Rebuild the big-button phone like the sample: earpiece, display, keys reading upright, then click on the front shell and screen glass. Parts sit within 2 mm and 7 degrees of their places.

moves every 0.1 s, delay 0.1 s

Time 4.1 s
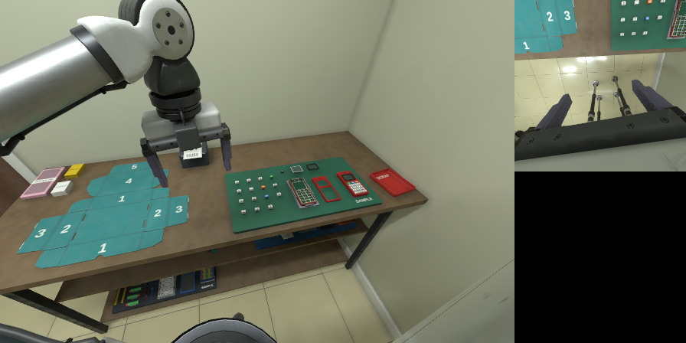C541 R469565322500600500592500539110e412538259

hold
B500498500
B502492500
B503485500
B504477500
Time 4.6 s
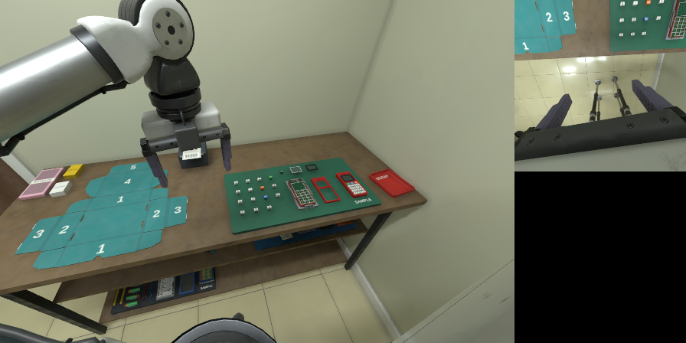C541 R470565323500600501592499539110e412538260

B506471500
B507467500
B507464500
B507462500
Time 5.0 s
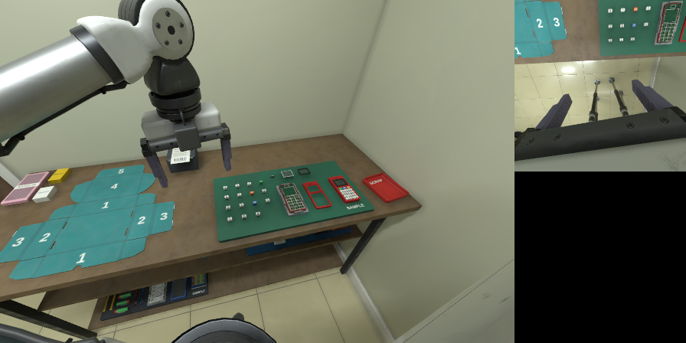C541 R477565322500600500592499539110e419538258

B508461500
B508463499
B507466499
B506471500
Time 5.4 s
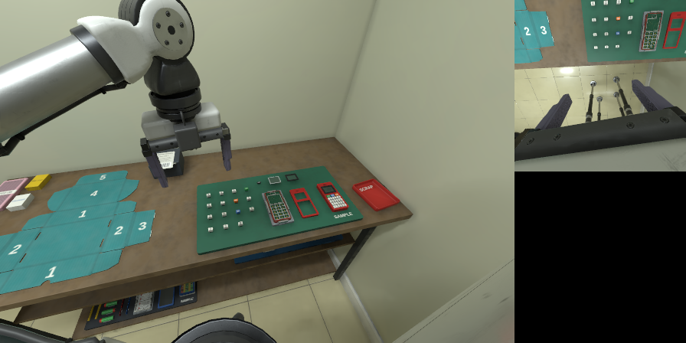C540 R473562324500600500592500539110e416535261

B504477500
B503484500
B502491500
hold
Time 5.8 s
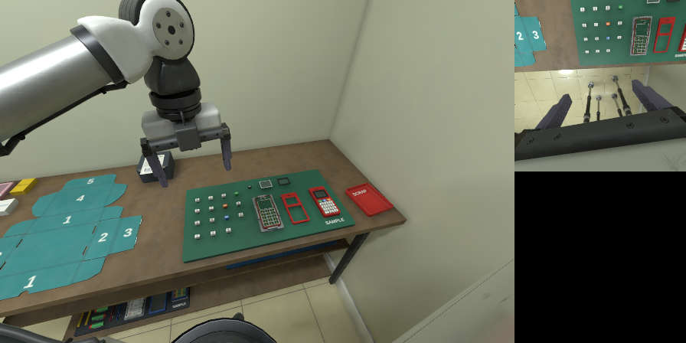C540 R470565323500600500592500540110e412538260

hold
hold
hold
hold
R503503503
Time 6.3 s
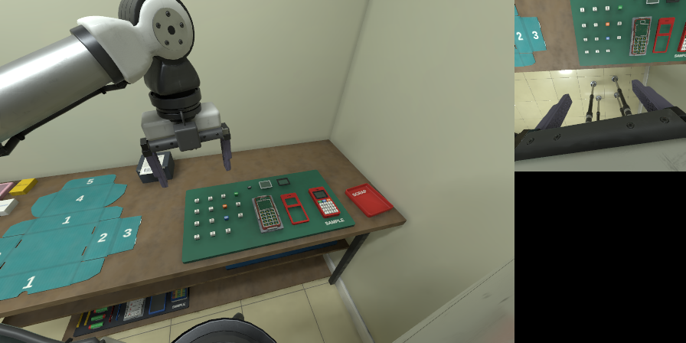C540 R469565323500600500592500540110e412538259

R506508507500501500500
R512514512500502500500
R516519517500502500500
R521525523500503500500
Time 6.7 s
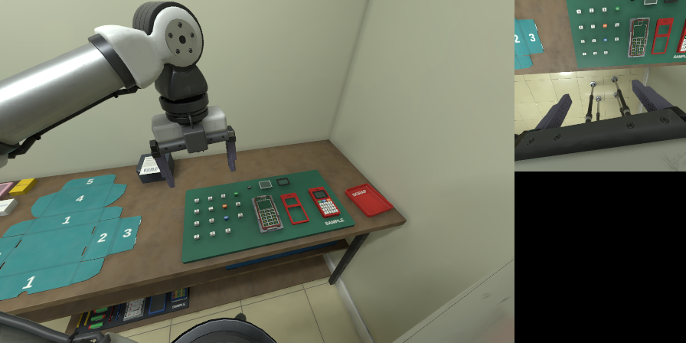C540 R472569326500600500592500538110e412539263

R525530526500503500500
R526532528500503500500e509510540
R526532529500504500500e509519544
R527532529501504500500e512518542
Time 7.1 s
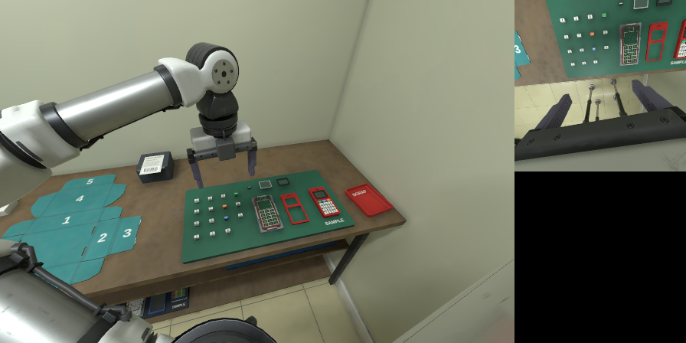C540 R483583338500600500594500534110e417543283

R527532528501504500500
R527531528500504500500
R526531527500503500500
R522528524501503500500
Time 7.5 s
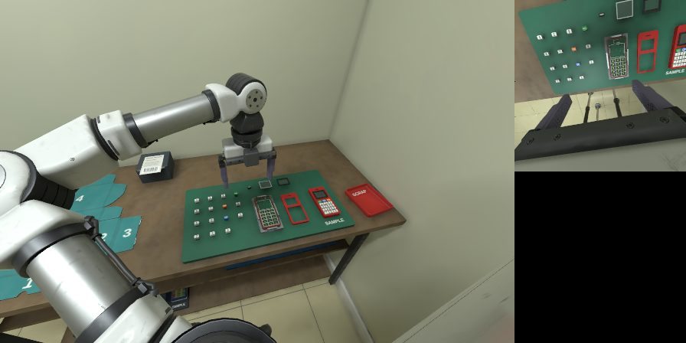C540 R494595349500600499596500529110e422548295

R518522520501503500500
R513515514
R508510509
R504504504
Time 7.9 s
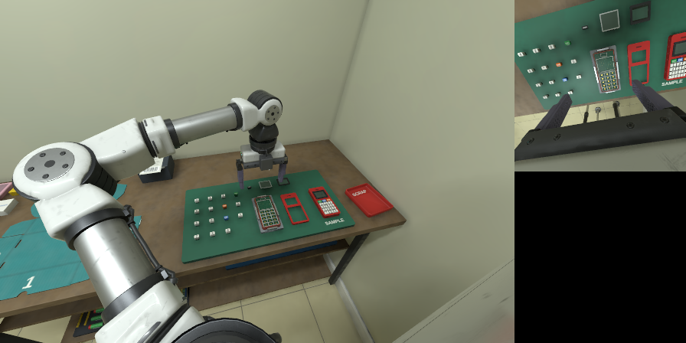C540 R502605358500600500597500525110e429552306

R501501501
hold
hold
R498495502
R496491507500501500460
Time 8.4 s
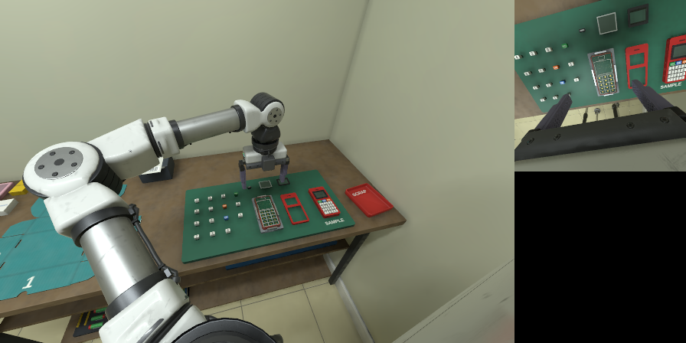C540 R503606359500600500597500525110e429552307

R491491518500501500460
R486495530500500500460
R481500541
R479505545500501500460
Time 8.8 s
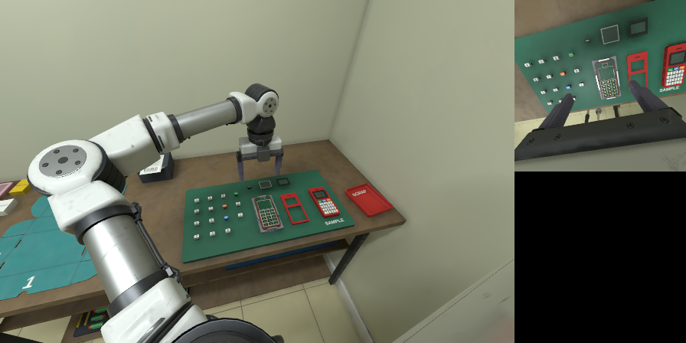C540 R499603366500600500597500525095e430552308

R482519540500501500460
R485534531501501500460
R492547517501501500460
R497552506501500500460
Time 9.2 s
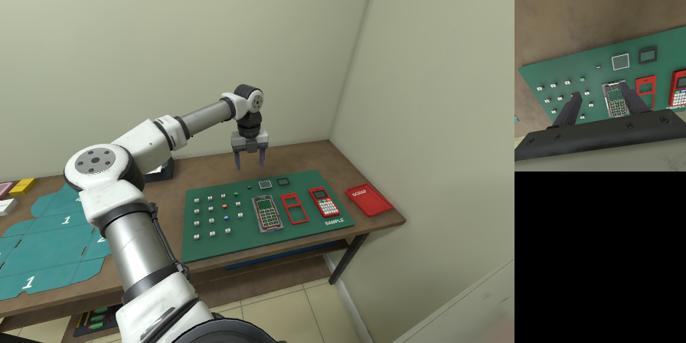C540 R491613384501600500597499523065e434562314

R500548501501500500468
R500540499
R500529499500501500500
R500518500
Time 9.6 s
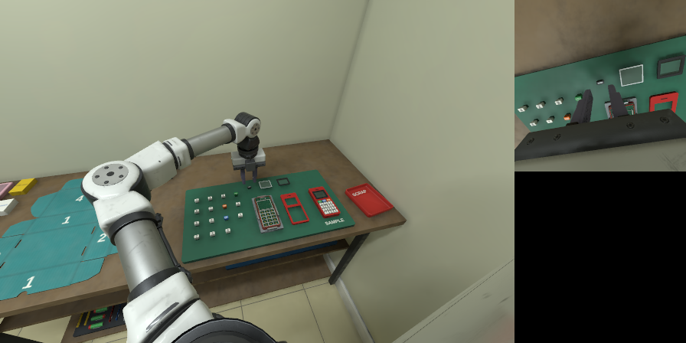C540 R490631385501600500597499523025e432569315

R501508500
hold
R500500500
hold
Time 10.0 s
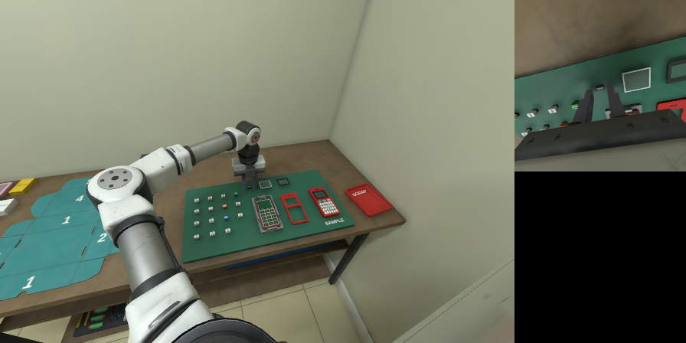C540 R491636385501600500597499522025e432571316

hold
R500502500
R500504501500499499500
R500504501
R500502501
R500501500
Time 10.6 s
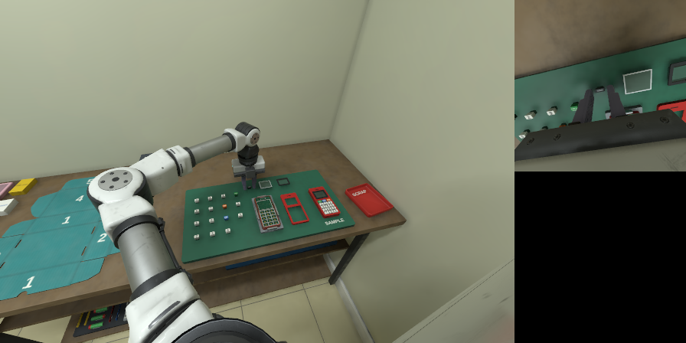C540 R490637385502600500597499523025e432572316

hold
R500500500500500500488
hold
hold
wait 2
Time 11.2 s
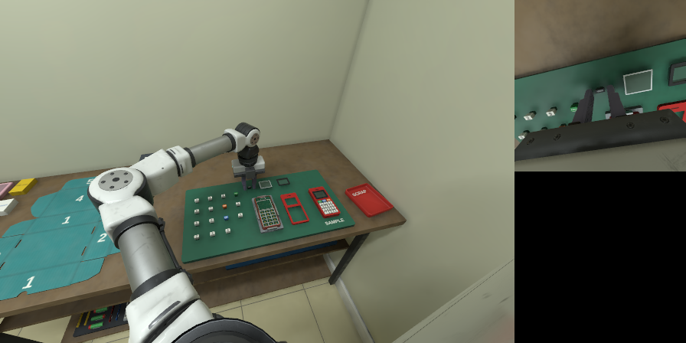C540 R491637385501600500597499523025e432572316

hold
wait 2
R500495500
R501490499
R505485494
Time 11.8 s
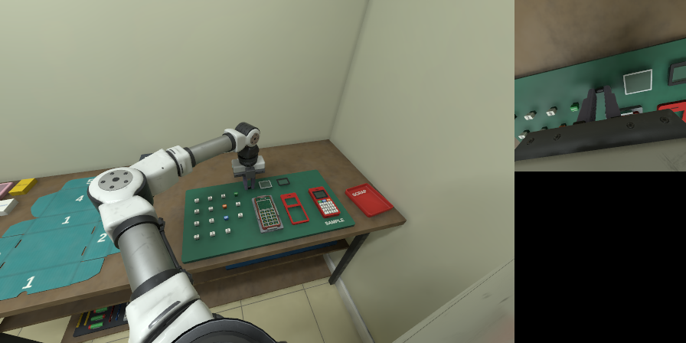C540 R491636385502600500597499523015e432571315

R510483487
R518487477
R524494469
R523503470
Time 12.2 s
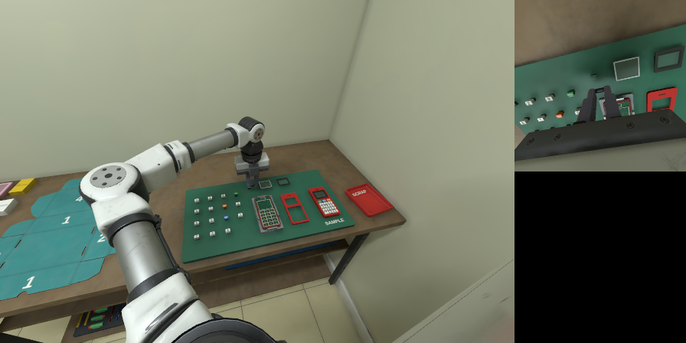C540 R497630378501600500597499523015e431567314

R519508477499500501500
R511510487
R505510494
R501506498
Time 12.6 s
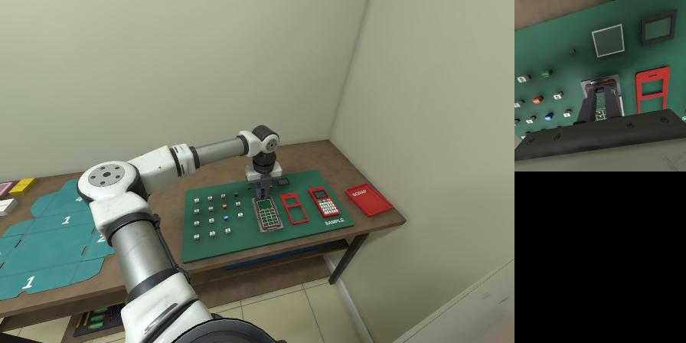C540 R503633369500600499597500523015e432568314

hold
hold
hold
R500502500500500499500
R500503500
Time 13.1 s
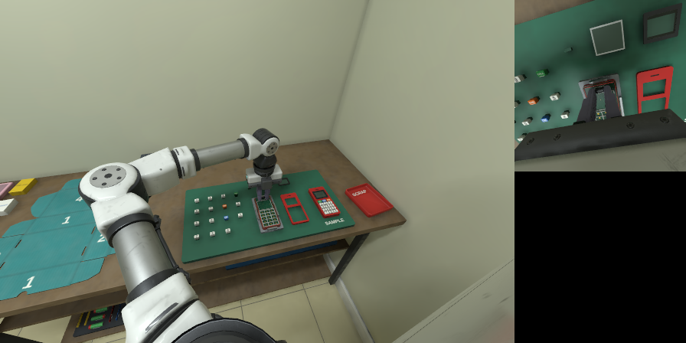C540 R503634369500600499597500523015e432569314

R500503500
R500502500500500500506
hold
hold
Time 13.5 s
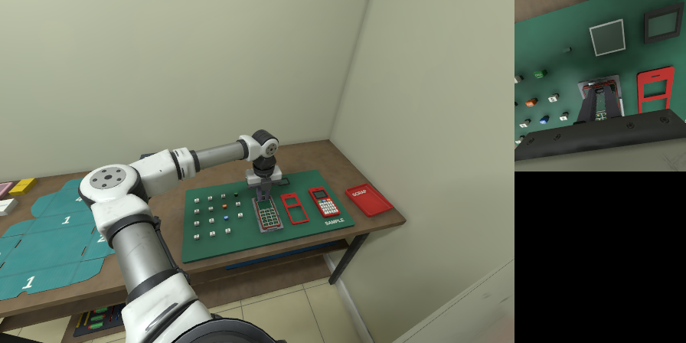C540 R503635369501600499597499523016e431569314

hold
hold
hold
R500495502
R501490508500500500535
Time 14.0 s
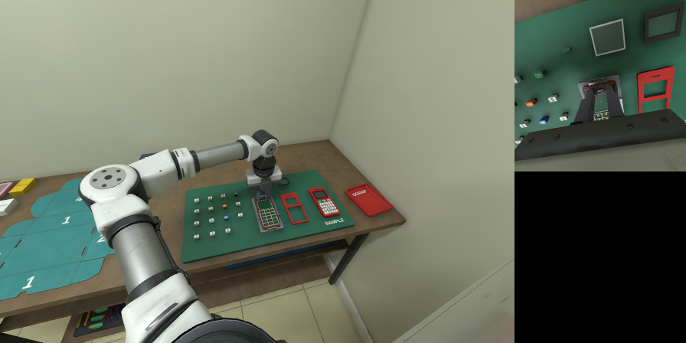C540 R503635369501600499597499523021e431569314

R503491521
R505495534
R506501541
R505505539
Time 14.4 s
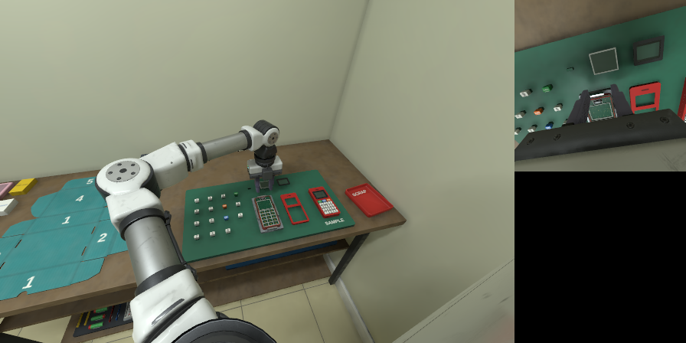C540 R505632382502600499597499523053e439569320

R503508526
R502510513
R501508505
R500503501
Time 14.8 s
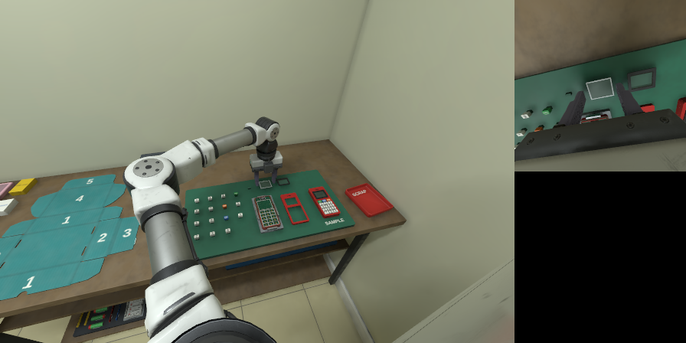C540 R506636390502600499597499523056e444572324

hold
hold
R500502500
R500505501501500500500
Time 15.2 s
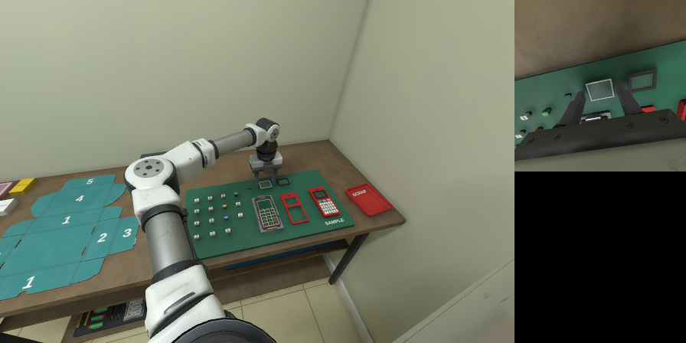C540 R506636390502600499597499523056e444572324

R500505501
R500502500
hold
hold
R500500500500500500487
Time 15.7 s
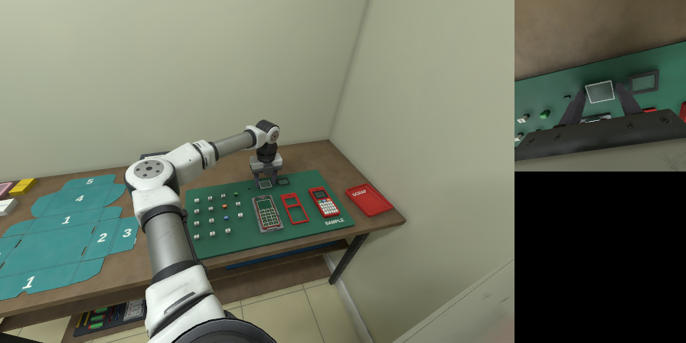C540 R506637390502600500597498523056e444573324

hold
hold
hold
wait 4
R500495500
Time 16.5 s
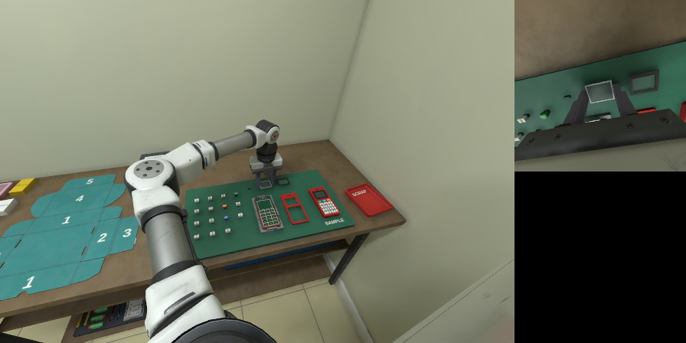C540 R506637390502600500597499523045e444573324

R500488498
R499483488
R499483475
R498488461
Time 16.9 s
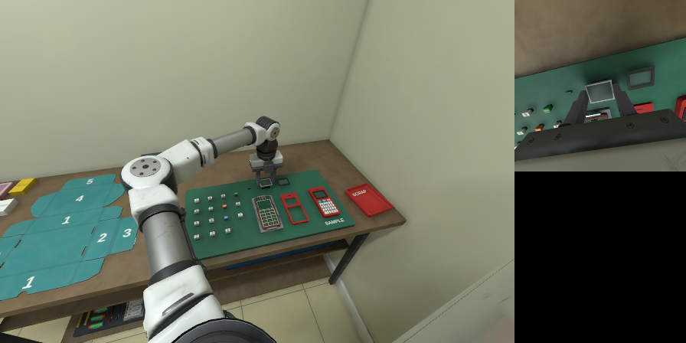C540 R506632386501600500597499523045e440569321

R497495453
R497502455
R498507462
R499510476
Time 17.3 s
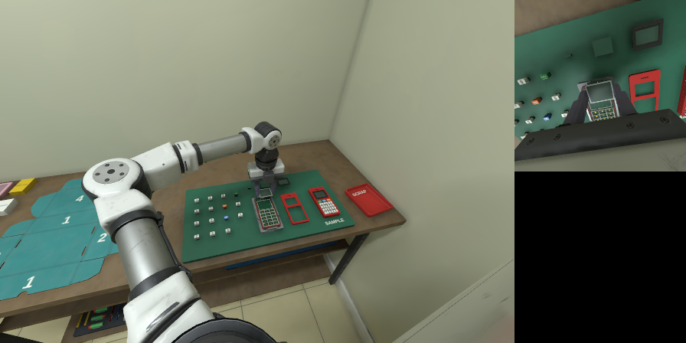C540 R505630369501600501597499523045e432567315

R500511490
R500507497
hold
R500500500
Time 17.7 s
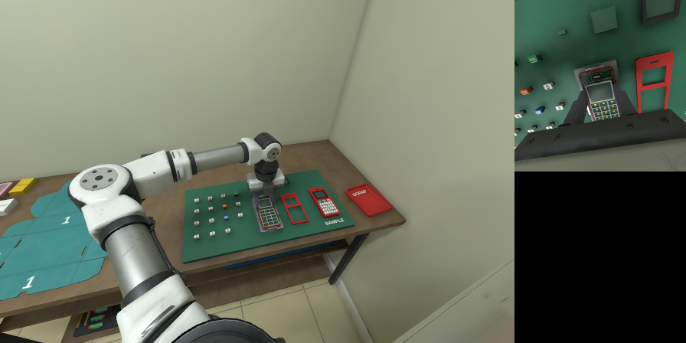C540 R505634363501600500597499523045e429568312

hold
hold
R500502500500500501500
R500503500
hold
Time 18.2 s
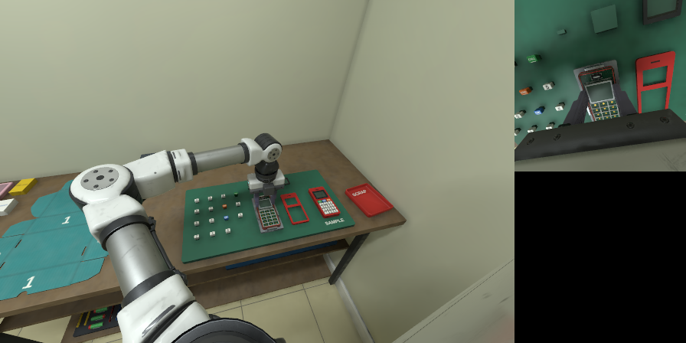C540 R505635363500600500597500523045e430568313

R500502500501500500506
hold
hold
hold
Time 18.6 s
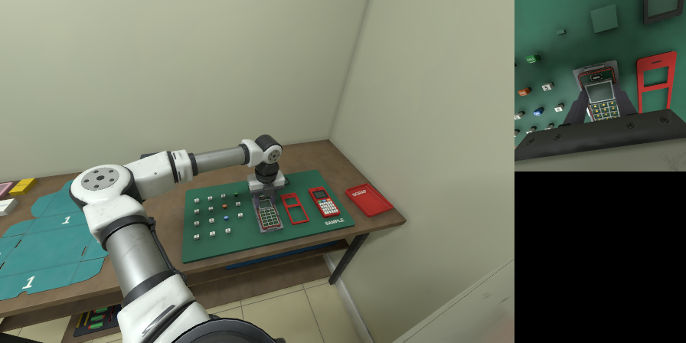C540 R505635363500600501597499523045e430568313

hold
hold
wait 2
R498495501
R495490503500500500472
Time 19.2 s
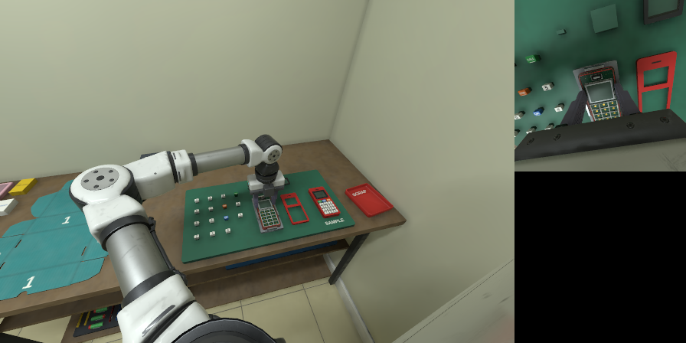C540 R505635363501600501597499523051e429568312

R485490508
R473493513
R462496518499500500500
R456499521
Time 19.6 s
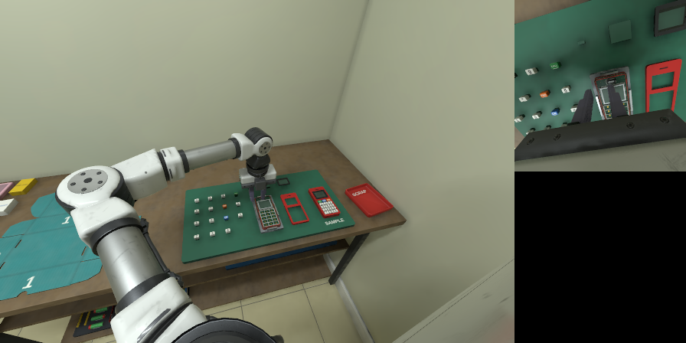C540 R494631368501600500597499523023e426567308

R459503520
R467505516
R479508510500500500500
R490509505
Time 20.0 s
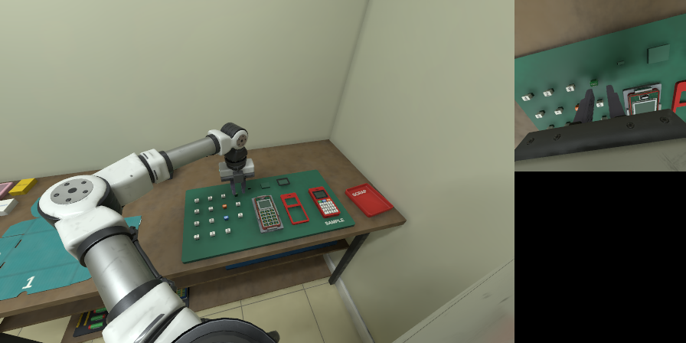C540 R479633375501600500597499523023e422569305

R496505502
hold
R500500500
hold
R500501500
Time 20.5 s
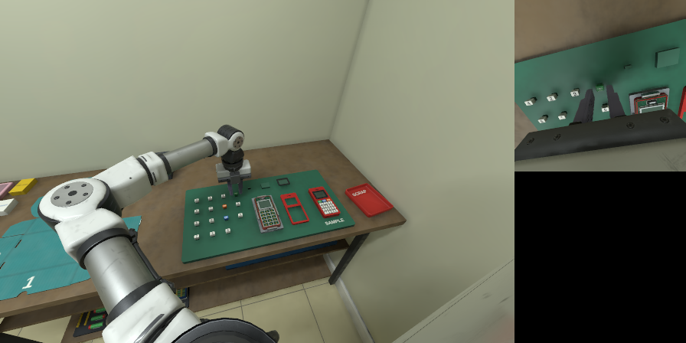C540 R478634376501600500597499523023e422570305

R500504500
R500507500
R501506500
R501503500
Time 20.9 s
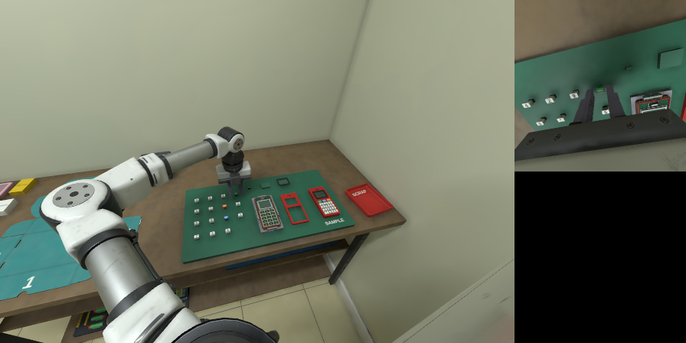C540 R478637376501600500597499523023e422571305

R500501500
R500500500500500500489
R500500500
hold
hold
